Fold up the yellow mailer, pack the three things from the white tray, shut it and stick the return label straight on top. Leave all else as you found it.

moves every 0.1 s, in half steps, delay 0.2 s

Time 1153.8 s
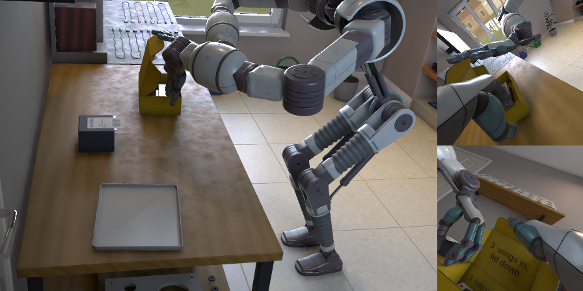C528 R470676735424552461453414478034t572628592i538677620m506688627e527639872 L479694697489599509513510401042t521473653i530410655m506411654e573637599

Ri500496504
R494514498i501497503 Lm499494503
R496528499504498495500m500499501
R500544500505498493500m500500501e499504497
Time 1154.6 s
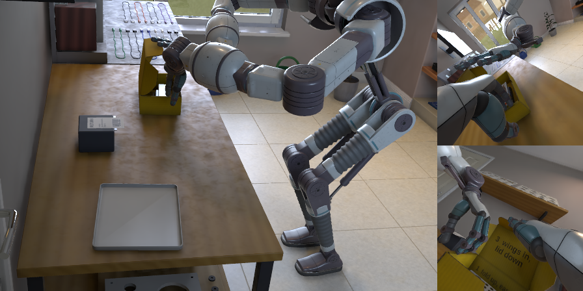C528 R471685735427557463449418475034t572628592i538676621m506690626e527641872 L479694697490599509513510401042t521473653i529410655m506411654e573637599

R505528504507500486500i500499501m500499501
R505522504507500488500m500500499e497488501
Ri500498502 Li501501500
Rm499497503
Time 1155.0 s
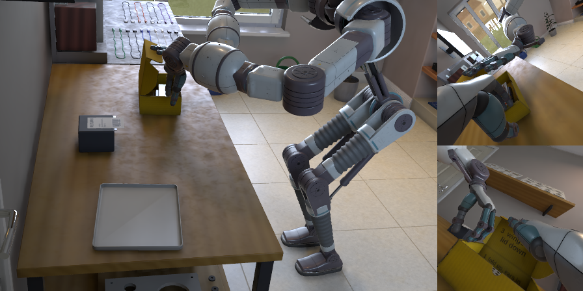C528 R473690736432564465443423471036t572628592i538677620m507692623e528641873 L479694697490599509513510401042t521473653i529410655m506411654e573637599

Rm499495506
Rm499495506
R496508500502500494500m499495506
R497514501503500491500m499494507
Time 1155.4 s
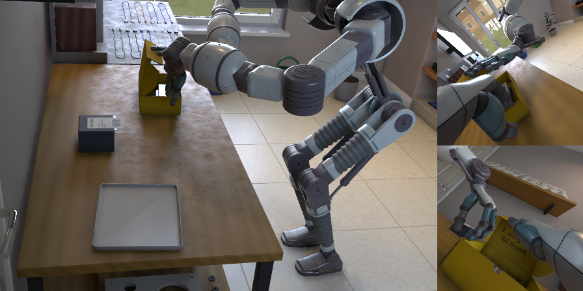C528 R474690736432564465443423471036t572628592i538677619m507692622e527640873 L479694697490599509513510401042t521473653i530410655m506411654e573637599

R497518501505502491500m499494508 Li500502500
R497518501m499493508
R497502501503500493500m499491510 Lm500493504
R502462505503500491500m499492510e503464516
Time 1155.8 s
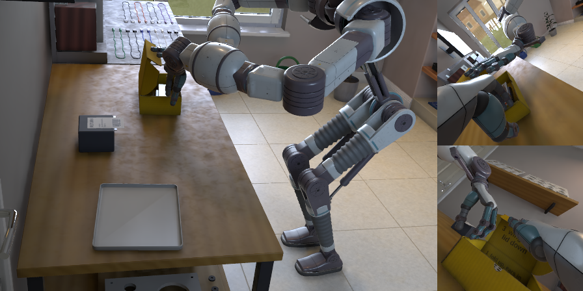C528 R474691737433566466441425470037t572628592i538676620m506694621e527640873 L479694697490599509513510401042t521473653i530410655m506411654e573637599

R507422511505498487500i500501499m500490512e507434526
R510402519510494480500m499492509e518410539
R512400526514492473500i499501499m500498501e528400547 Lm499492503
R512398530516490470500i500501499m500504496e536400546 Li499502499
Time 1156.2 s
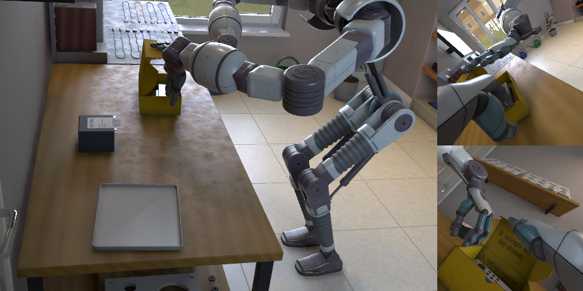C528 R476679739439572467436431466032t572628592i538676621m506684632e529629877 L479694697490599509513510401042t521473653i530411655m506411655e573637599

R512410526514490473500i500501499m501506493e535410539
R505446515
Lm500492503
R496504500 Lm500492503
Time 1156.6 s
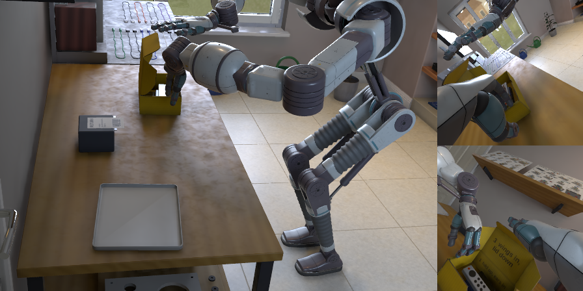C528 R480661744453583471429445456034t572628592i538677619m506688627e535612885 L479694697490599509513510401042t521473653i529411654m505411655e573637599

hold
hold
R498504499501500498500
R494506498 Li501501500
hold
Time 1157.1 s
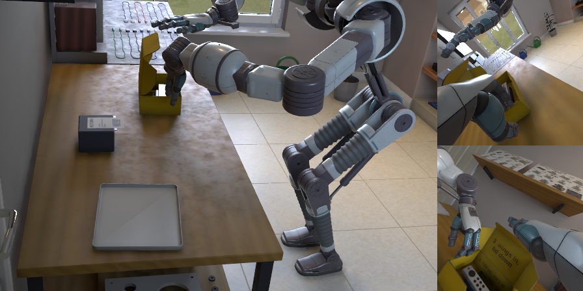C528 R480662744453584471429445456035t572628592i538677619m506689626e535612885 L479694697490599509513510401042t521473653i529411654m506411654e573637599

hold
Li500501501m500492503
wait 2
Rt506497501i499497503
Rt524474516i497487514m500491509 Lm499493502
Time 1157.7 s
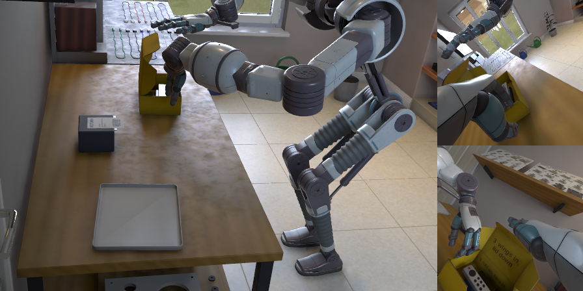C528 R480662744454584471428446456035t572628592i538677619m506689626e535612885 L479694697490599509513511401042t521473653i530411655m506410655e573637599

Rt525438539i494470526m499471521
Rt496405555i493459529m499460524 Li501501500m499494502
Rt442389548i495469519m499458519
Rt431415526i498479510m500467509 Li501500500m500504499
